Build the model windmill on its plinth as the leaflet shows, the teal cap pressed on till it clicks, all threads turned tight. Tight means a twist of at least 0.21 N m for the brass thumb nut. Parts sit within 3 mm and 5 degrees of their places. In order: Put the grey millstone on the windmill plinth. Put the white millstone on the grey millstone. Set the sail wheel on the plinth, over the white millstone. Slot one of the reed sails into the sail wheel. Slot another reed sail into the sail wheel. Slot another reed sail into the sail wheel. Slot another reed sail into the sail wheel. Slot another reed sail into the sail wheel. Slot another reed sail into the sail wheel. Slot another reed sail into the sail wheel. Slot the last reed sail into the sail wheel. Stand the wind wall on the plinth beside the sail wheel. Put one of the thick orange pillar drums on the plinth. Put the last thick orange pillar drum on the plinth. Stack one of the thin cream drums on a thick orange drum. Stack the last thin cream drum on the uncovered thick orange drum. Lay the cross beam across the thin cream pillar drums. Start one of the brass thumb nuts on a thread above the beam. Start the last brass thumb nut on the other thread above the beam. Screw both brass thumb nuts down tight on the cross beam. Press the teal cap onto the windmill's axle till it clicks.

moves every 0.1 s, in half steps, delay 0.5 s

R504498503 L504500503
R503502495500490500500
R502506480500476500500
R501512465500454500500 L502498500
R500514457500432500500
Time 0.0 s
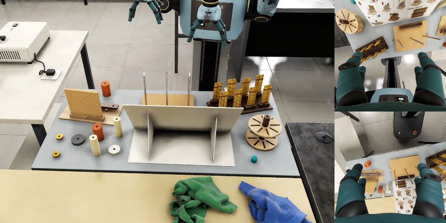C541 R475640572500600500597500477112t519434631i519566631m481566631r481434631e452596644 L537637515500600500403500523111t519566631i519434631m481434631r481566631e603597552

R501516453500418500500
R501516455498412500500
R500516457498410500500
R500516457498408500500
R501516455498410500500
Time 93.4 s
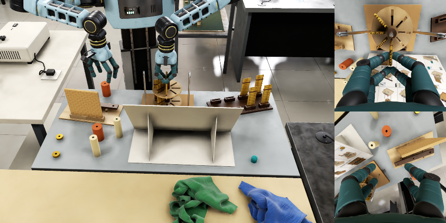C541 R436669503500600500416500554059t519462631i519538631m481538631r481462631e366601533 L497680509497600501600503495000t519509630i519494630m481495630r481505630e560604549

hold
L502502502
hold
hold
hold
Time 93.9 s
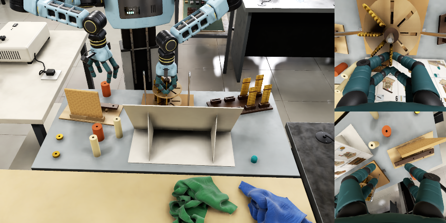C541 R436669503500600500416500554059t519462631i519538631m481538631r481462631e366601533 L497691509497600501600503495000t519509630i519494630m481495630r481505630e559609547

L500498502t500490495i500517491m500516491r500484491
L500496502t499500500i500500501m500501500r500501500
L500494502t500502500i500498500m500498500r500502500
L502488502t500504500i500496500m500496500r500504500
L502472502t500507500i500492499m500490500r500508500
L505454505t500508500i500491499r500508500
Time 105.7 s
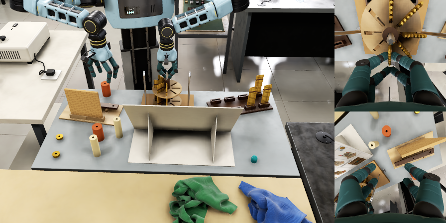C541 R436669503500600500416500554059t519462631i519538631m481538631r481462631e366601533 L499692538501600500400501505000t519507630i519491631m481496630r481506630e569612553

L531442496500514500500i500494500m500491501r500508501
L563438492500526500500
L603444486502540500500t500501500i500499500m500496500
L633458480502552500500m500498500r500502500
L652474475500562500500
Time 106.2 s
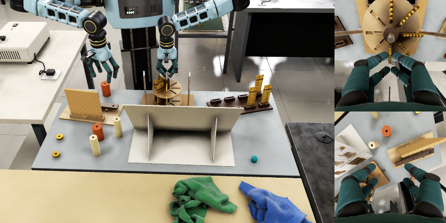C541 R436669503500600500416500554059t519462631i519538631m481538631r481462631e366601533 L499689538501600500400501505008t519512631i519487631m481491630r481510630e569611554

L660490475500568498500r500501500
L660502475500572498500
L660514475500572498500
L658524475500572498500e525520580
L658532475500572498500
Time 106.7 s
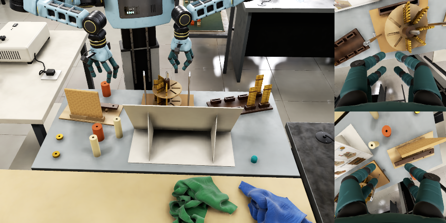C541 R436669504501600500416500554059t519462631i519538631m481538631r481462631e366601533 L517678535500600500405500530019t519518631i519482631m481483631r481517631e581607567

L656540474500568498500
L654546476500564498500
L647554476498558498500
L635556478498550498500
L607550483499536496500
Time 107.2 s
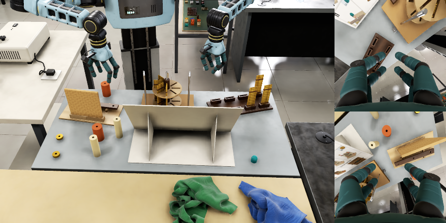C541 R436669504500600500416500554059t519462631i519538631m481538631r481462631e366601533 L551680529499600500433500574019t519517631i519482631m481483631r481517631e592613591

L578538489499522496500
L544526495499512496500
L519516498
L506508501
L500504502
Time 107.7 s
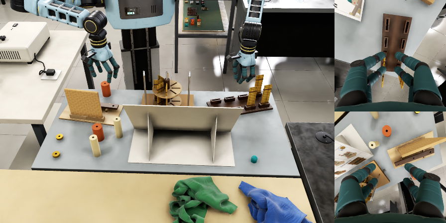C541 R436669504500600500416500554059t519462631i519538631m481538631r481462631e366602533 L582690523498600500471499596019t519517631i519482631m481483631r481517631e594617597

hold
hold
hold
hold
hold
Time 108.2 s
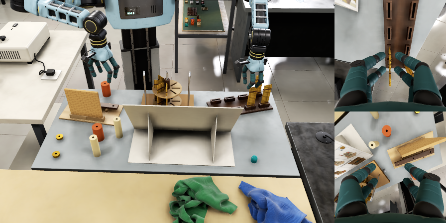C541 R436669504500600500416500554059t519462631i519538631m481538631r481462631e366602533 L590695522500600500478500598019t519517631i519482631m481483631r481517631e594618595

L498498502
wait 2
L496514501t500496500i500505500m500504500r500495500
L495528503
L495538503t500496500m500504500e495500487
L497538504t500496500i500505500m500504500r500495500
L498524502t500496500i500505500m500504500r500495500
Lt500496500i500505500m500504500
L498502502t500496500i500505500m500504500r500495500
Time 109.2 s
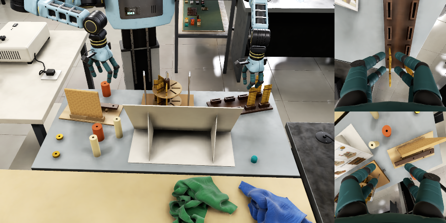C541 R436669504500600500416500554059t519462631i519538631m481538631r481462631e366602533 L590696522500600500478500598017t519517631i519483631m481484631r481517631e594618595

Lt500496500i500505500m500499500r500501500
Lt500496500i500504500m500499500r500501500
Lt500499500i500503499m500504499r500495499
Lt500493496i500513493m500515493r500484493
Lt500498498i500505497m500507497r500492497
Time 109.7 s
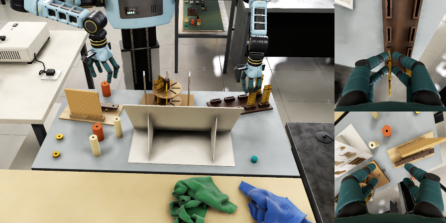C541 R436669503500600500416500554059t519462631i519538631m481538631r481462631e366601533 L589702522500600500478500598003t519510631i519491631m481489631r481510631e593618593

Lt500499499m500506498r500495498
hold
hold
L500476502i500503499m500506498
L498452502500498500500
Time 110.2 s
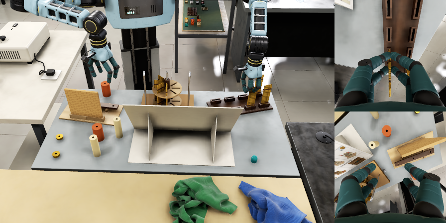C541 R436669504500600500416500554059t519462631i519538631m481538631r481462631e366601533 L589703522500600500478500598000t519507630i519495631m481490631r481508631e593619593

L486420497500484500500
L471400492500464500500
L440394482500442500500
L415400475500424500500
L394418469502414500500
L386434469502408500500e482466439
L384448471500408502500e478468436
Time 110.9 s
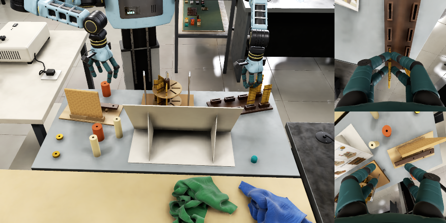C541 R436669504500600500416500554059t519462631i519538631m481538631r481462631e366601533 L588694521500600500473500596000t519507630i519494631m481490631r481508631e594617595

L383458474500406502500e475464440
L382464478500406502500e470470435
L380470480500406500500
L379474484500406500500
L374476487498406502500
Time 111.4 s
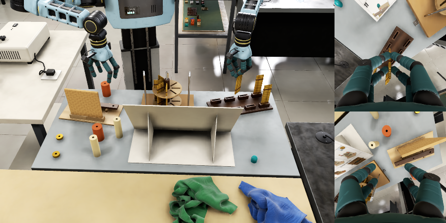C541 R436669503500600500416500554059t519462631i519538631m481538631r481462631e366601533 L567674515501600500420500560000t519507630i519494631m481490631r481508631e591611587

L369478494498406502500
L363478501498408502500e442470431
L363482511500416502500e436466434
L370484517500426502500
L394488520500446502500
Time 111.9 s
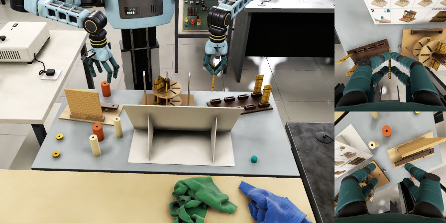C541 R436669504500600500416500554059t519462631i519538631m481538631r481462631e366601533 L543668510501600501400501501000t519507630i519494631m481490631r481508631e585605575

L425492518500464502500
L459502512
L484512509
L497516505
L502516502
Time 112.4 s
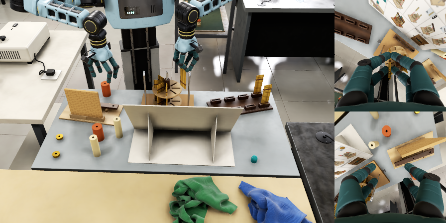C541 R436669503500600500416500554059t519462631i519538631m481538631r481462631e366601533 L513664511501600500420501440000t519507630i519494631m481490631r481508631e571598559

L502514500
L502512502
L502508502
L502506502
L500504502
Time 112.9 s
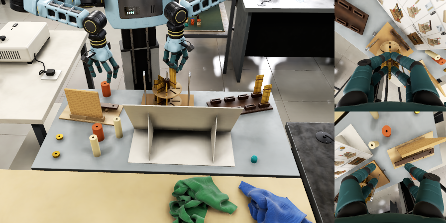C541 R436669503500600500416500554059t519462631i519538631m481538631r481462631e366601533 L507666513500600500425500434000t519507630i519494631m481490631r481508631e568598557

L500504502
hold
hold
hold
hold
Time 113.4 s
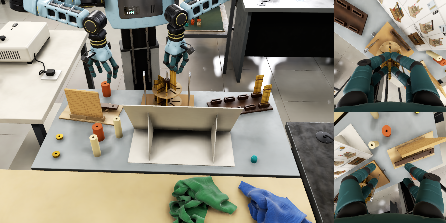C541 R436669503500600500416500554059t519462631i519538631m481538631r481462631e366601533 L507668512500600500425500434000t519507630i519494631m481490631r481508631e568599557

hold
L504498503
hold
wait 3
L502506502500498502500
L504512501
